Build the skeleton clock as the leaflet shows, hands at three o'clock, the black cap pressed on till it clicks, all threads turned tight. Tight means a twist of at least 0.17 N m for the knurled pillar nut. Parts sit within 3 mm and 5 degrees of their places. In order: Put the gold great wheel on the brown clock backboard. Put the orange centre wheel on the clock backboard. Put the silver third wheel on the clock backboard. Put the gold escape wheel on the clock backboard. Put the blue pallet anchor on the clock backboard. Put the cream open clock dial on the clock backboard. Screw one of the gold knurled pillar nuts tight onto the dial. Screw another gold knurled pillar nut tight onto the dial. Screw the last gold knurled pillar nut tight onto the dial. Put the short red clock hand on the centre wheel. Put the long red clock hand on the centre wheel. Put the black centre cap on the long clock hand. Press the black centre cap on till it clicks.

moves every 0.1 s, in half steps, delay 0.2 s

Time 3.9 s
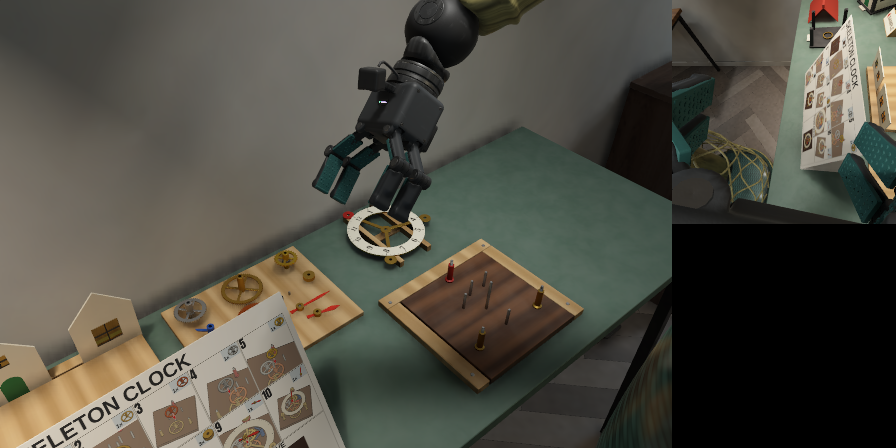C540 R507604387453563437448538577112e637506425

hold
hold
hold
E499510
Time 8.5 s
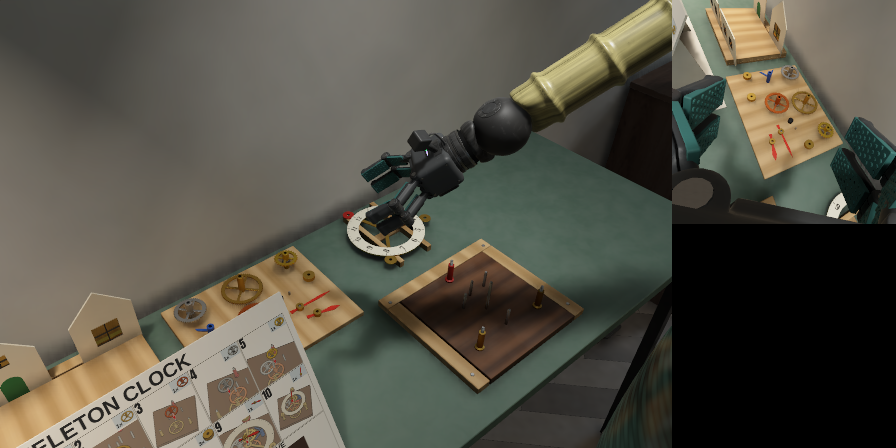C540 R516649445418557498497500600100e663547446

R417552528501520503500
R415552527501522503500
R415552527501522503500
R415552527501522503500
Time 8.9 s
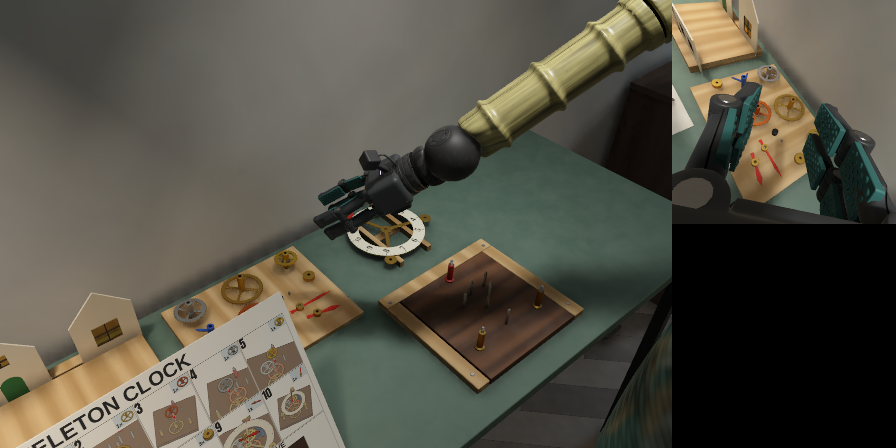C540 R497661452418556511513500599050e645558453

R415552527501522503500
R415552527501522503500
R417552528501522503500e406550499
R415552527503520503500
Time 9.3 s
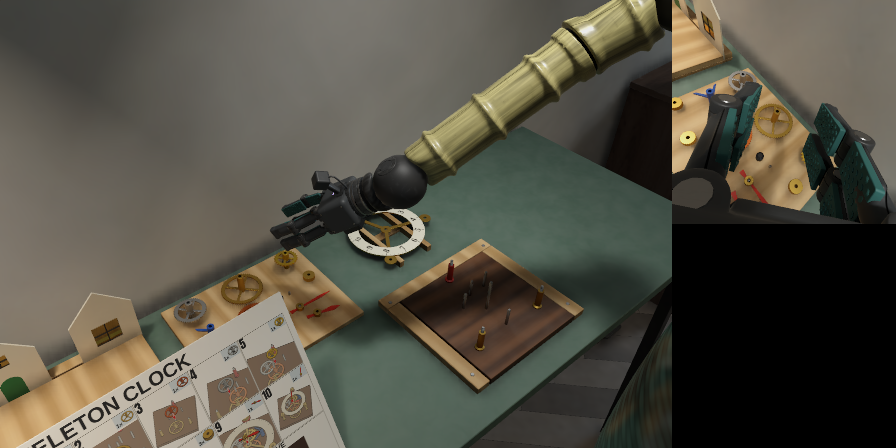C540 R478673458420555524529500596050e625570457

R415552527503520503500
R422552525501520503500
R432550522502520501500
R453552516502512501500
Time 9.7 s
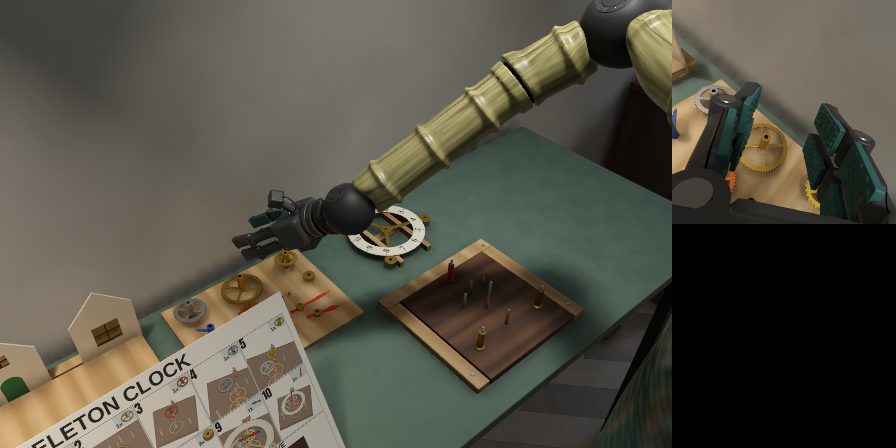C540 R460684464424554536543500590050e604582455

R472552508502506501500
R490544505
R497532501
R502516501
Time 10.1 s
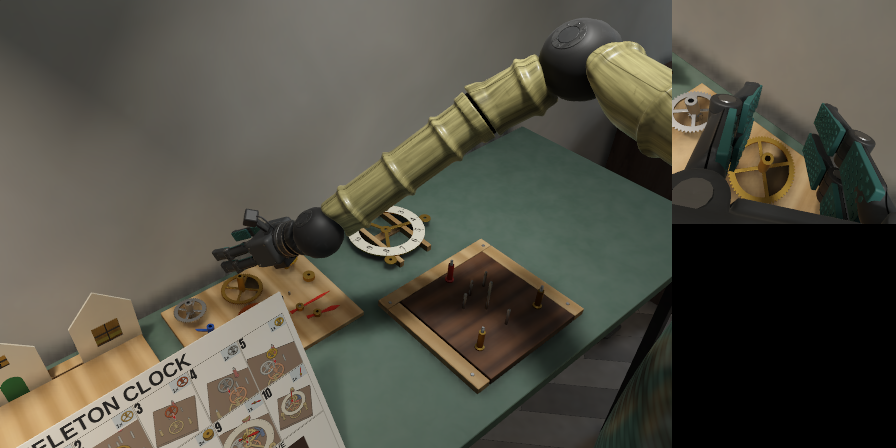C540 R450696467427553542549500587050e591593452

hold
hold
R500500500
hold
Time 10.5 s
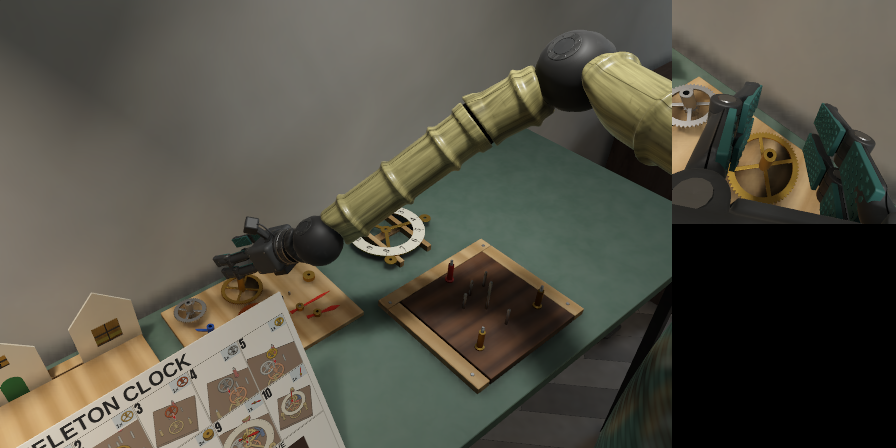C540 R451699467426553542550499587050e590597452

hold
hold
R502500501
hold
R500500500
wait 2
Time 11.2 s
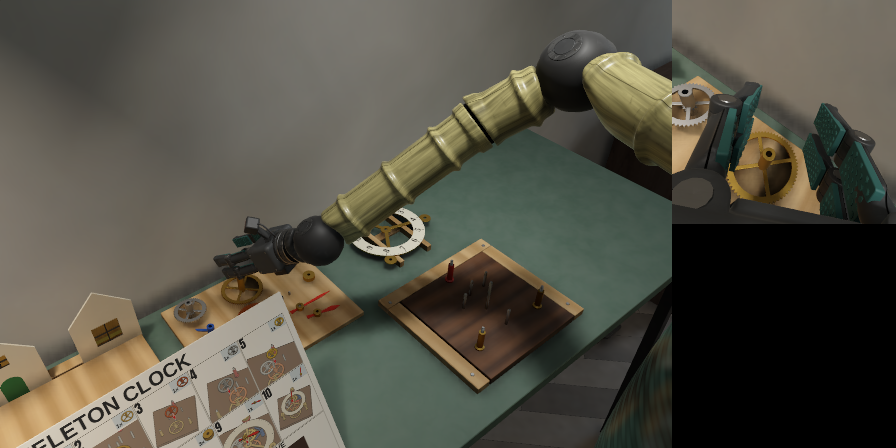C540 R451699467427553542550499587050e590597452

R501514496498500499479
R502528494497498501500e496522499
R499532496
R499530496
R499524497
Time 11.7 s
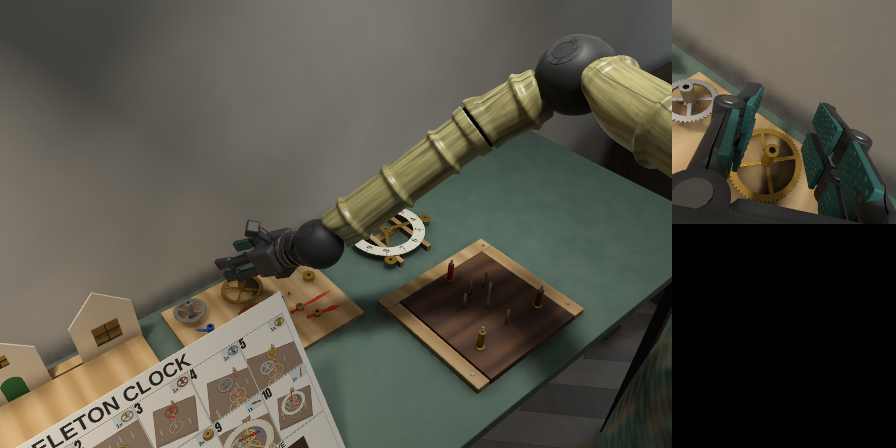C540 R451702467426553542549500587038e590599452

R501522498
hold
R500504500
hold
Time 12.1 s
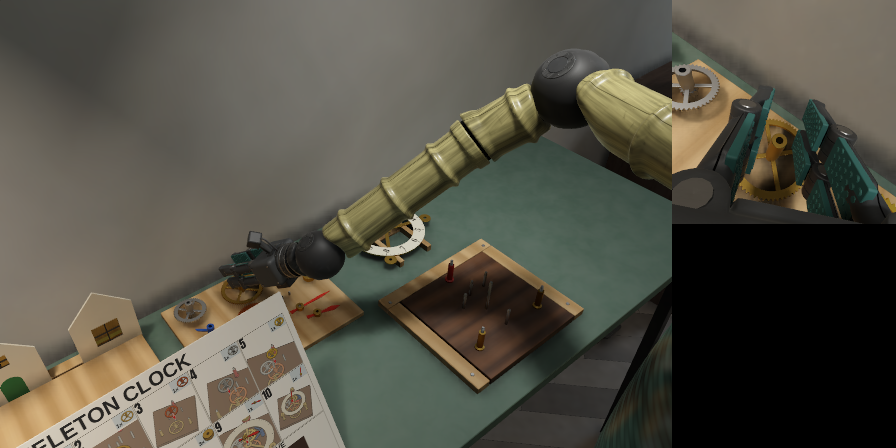C540 R451707466426553541549501587029e590604452

R501500498500500500478
hold
hold
hold
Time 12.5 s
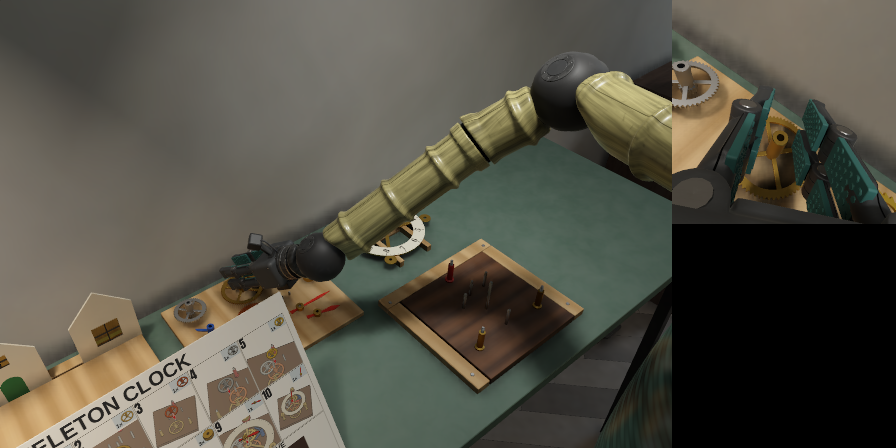C540 R451709466426553541549501587024e590605452

hold
hold
R498482499
R501462498
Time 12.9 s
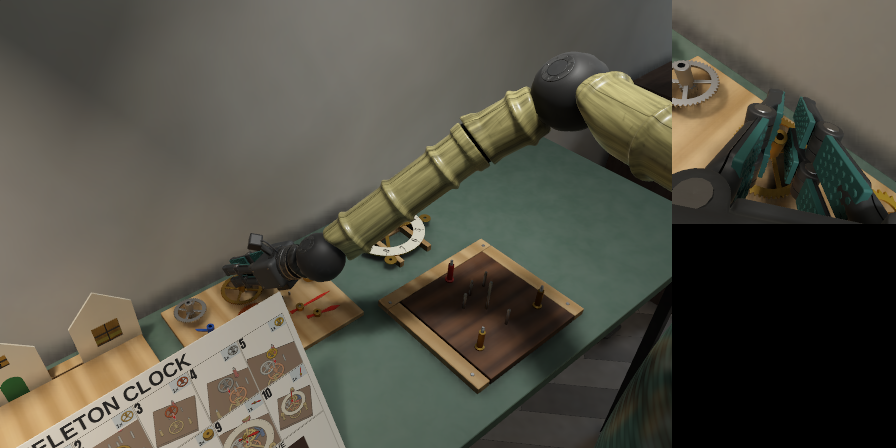C540 R451709466426553541549501587012e590605452

R509440497
R525432493
R558446489
R590468483
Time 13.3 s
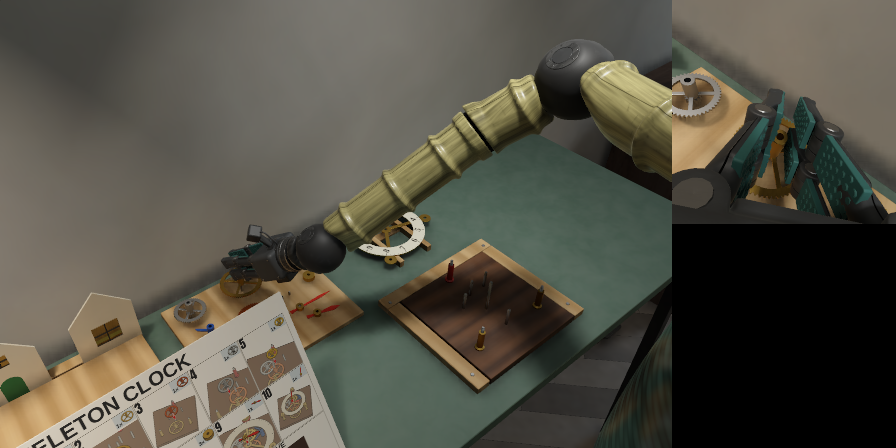C540 R451703466426553541549501587012e591599453

R605482479e592478521
R606486478500500500500e592480515
R604488477
R607494476
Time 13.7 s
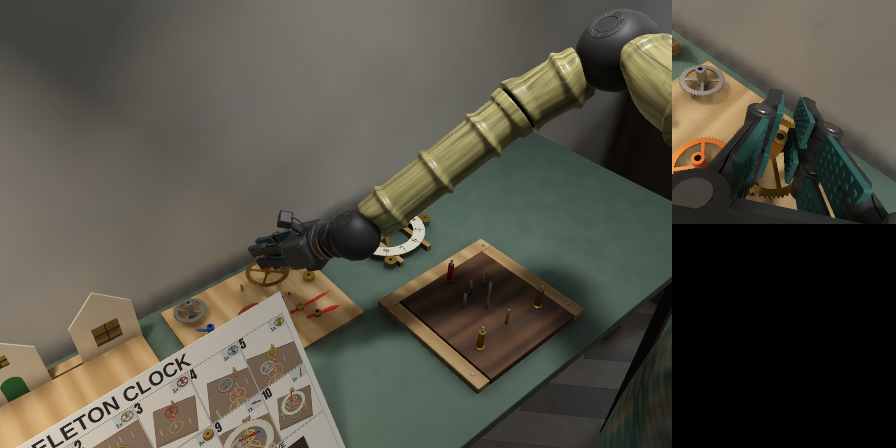C540 R469693463426553541549501587012e607590457

R605484479500502500500
R607490476
R606490478
R604488477
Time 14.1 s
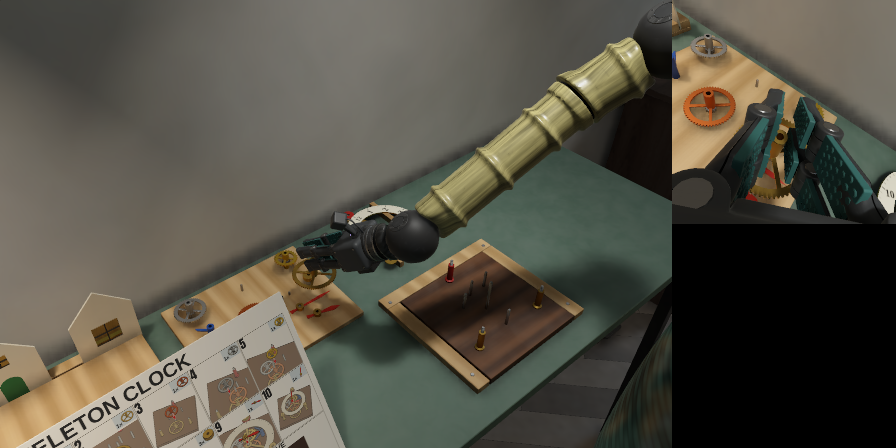C540 R492690458426553542550500587012e629588459

R606488478
R608490478
R606490478e607494476
R604488477500502500500e610492471
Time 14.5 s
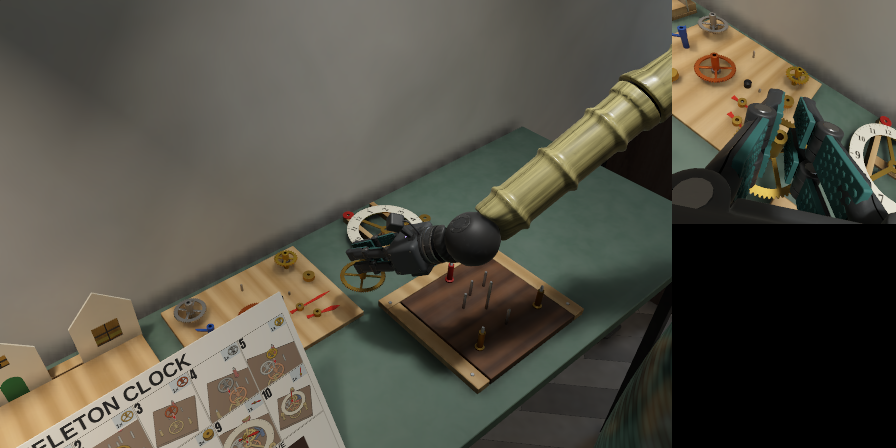C540 R516687453427553542550500587012e652587457

R604488477
R606490478
R606486478
R607488476
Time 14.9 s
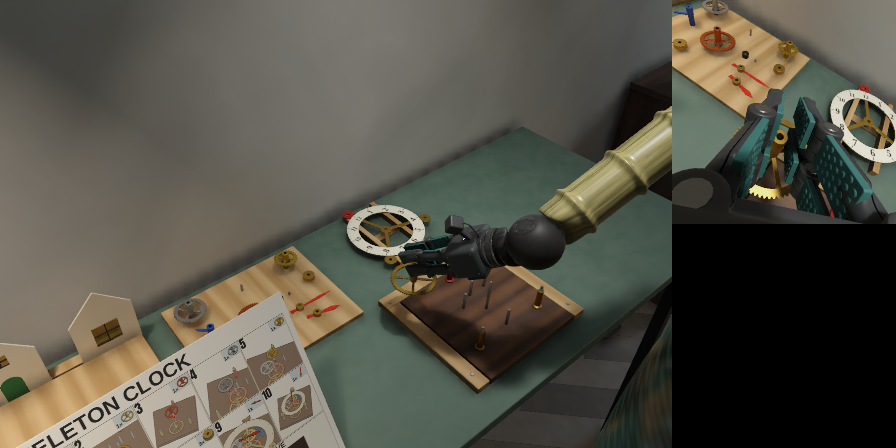C540 R539685448427553543551500586012e677587450

R602488478
R599490480500502500500
R590494481
R577498483
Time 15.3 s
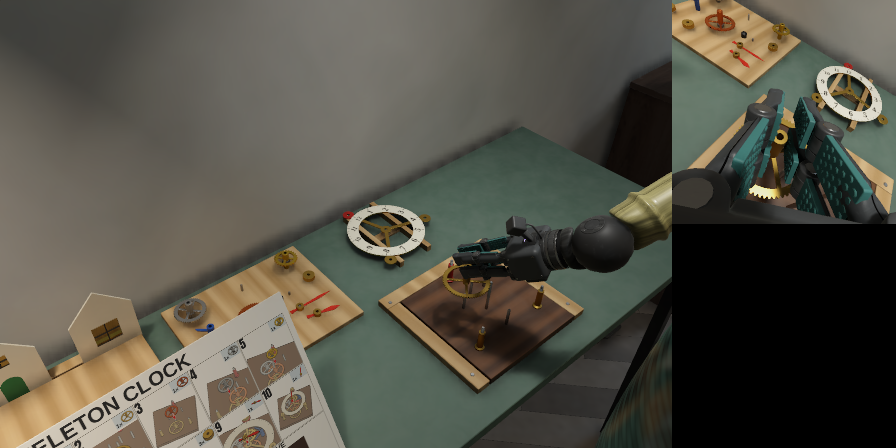C540 R562682443427553543551500586012e705588436

R550508489
R523520495
R504518499500500500500
hold
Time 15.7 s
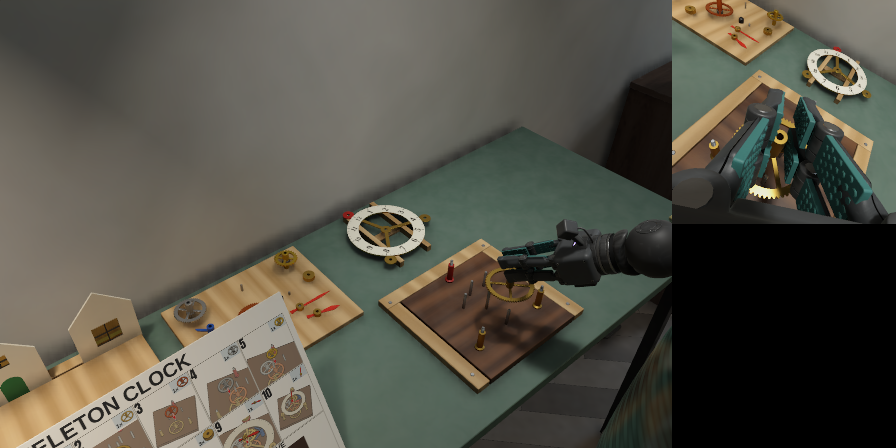C540 R579682440427553544551500586012e727594417

hold
hold
hold
hold
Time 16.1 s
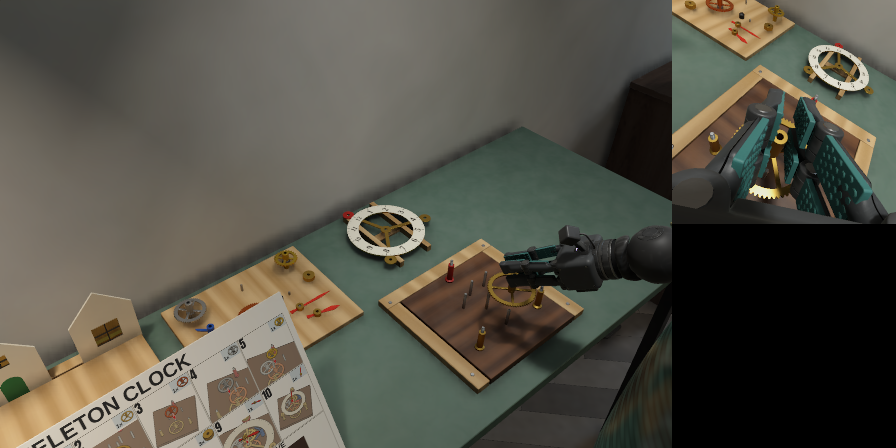C540 R580684440427553543551500586012e727595417

hold
R498498499
hold
hold
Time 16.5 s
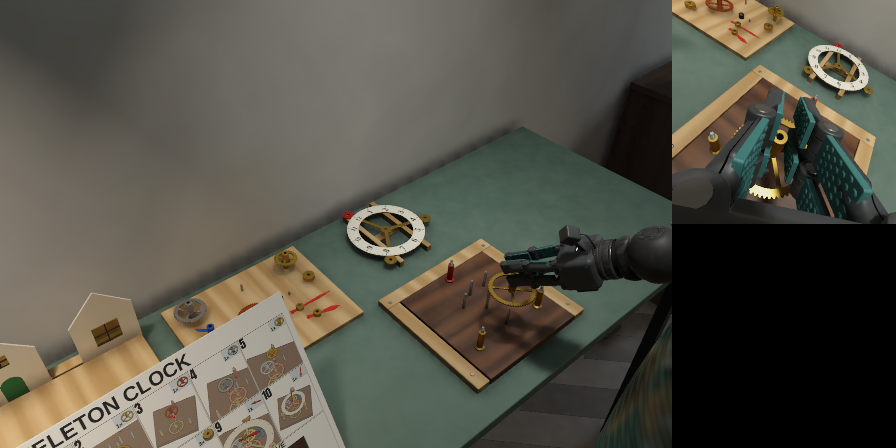C540 R580684440427553544551500586012e727595417

R504512501
R510524503
R506534502
R500538500
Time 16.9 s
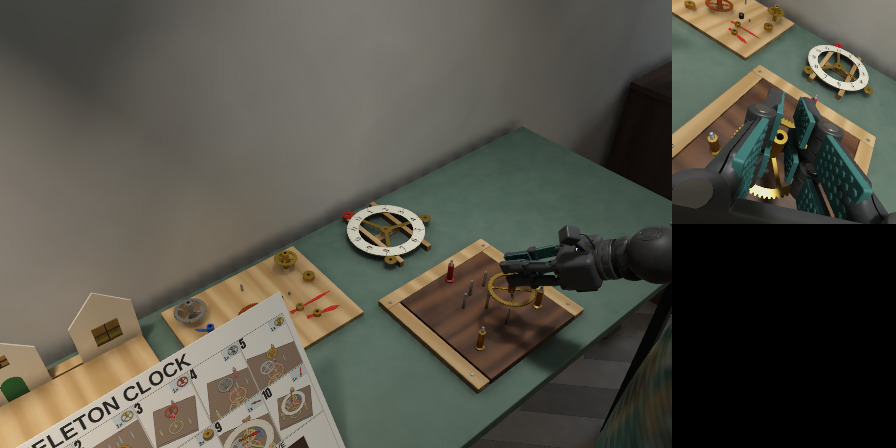C540 R580684440427553544551500586012e727595417

R498532499499500497500
R498522499
R501510498
R501504498
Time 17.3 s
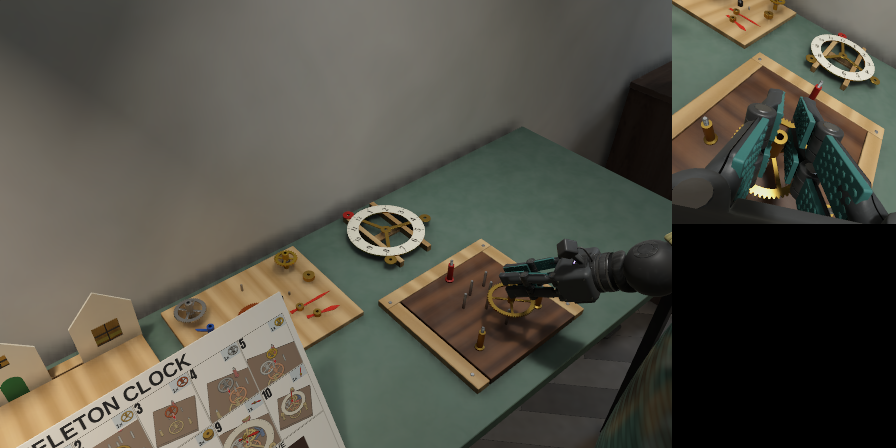C540 R581693440427553543551500586012e723596421

hold
hold
hold
hold
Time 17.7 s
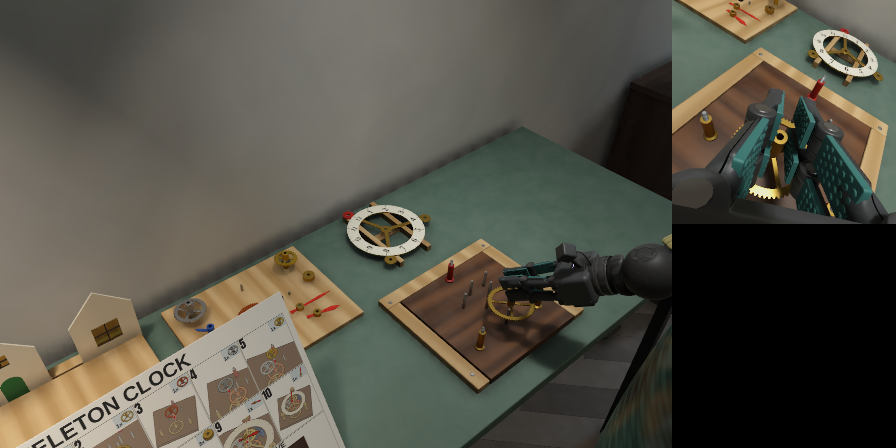C540 R581694440428554543551500586012e722596422

hold
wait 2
R501498498
hold
hold
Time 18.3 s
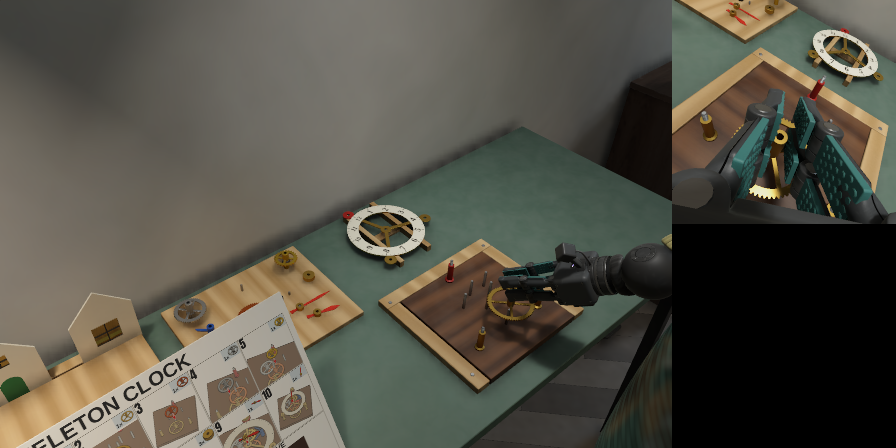C540 R581694440428554543551500586012e722596422

hold
R499510497
R499518497502500501500
R498522499
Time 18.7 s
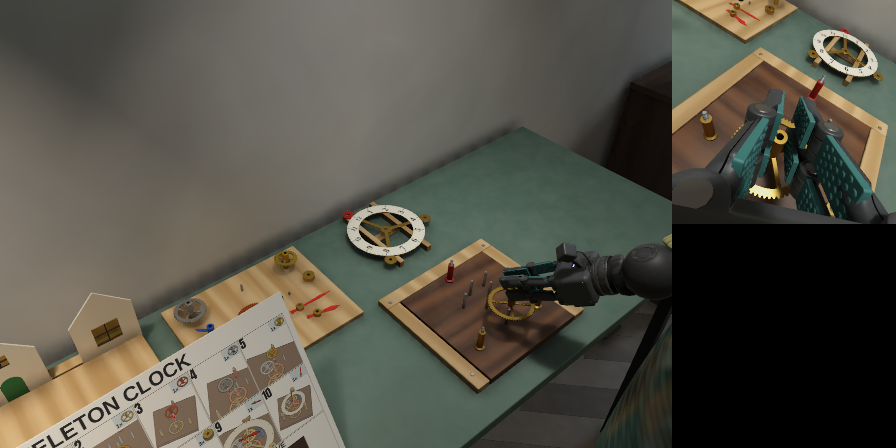C540 R581695440428554543551500586012e722596422

R500524500
R500530500
R500536500
R500536500
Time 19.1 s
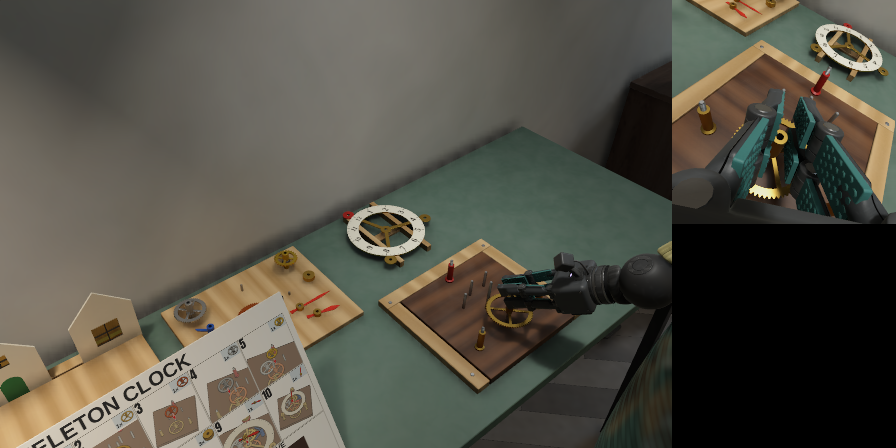C540 R581700440427553544551500586012e719597425

R498530499
R500518500
hold
hold
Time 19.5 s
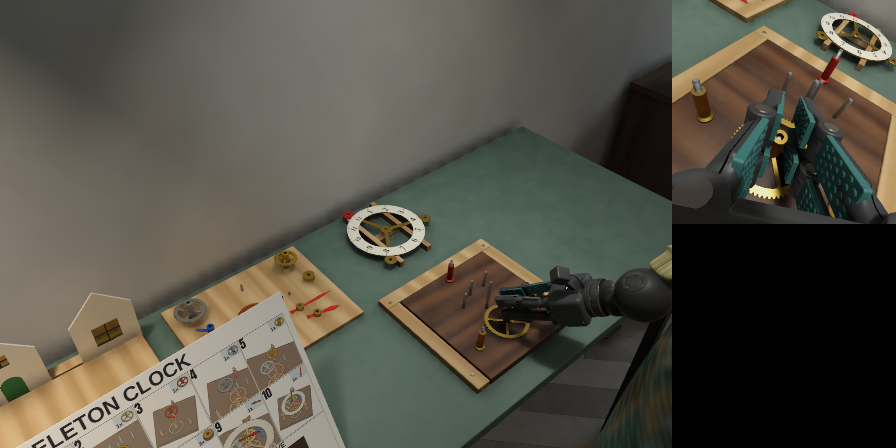C540 R581707440427553544551500586012e715599429

R500502500500500500510
hold
R498498499
hold
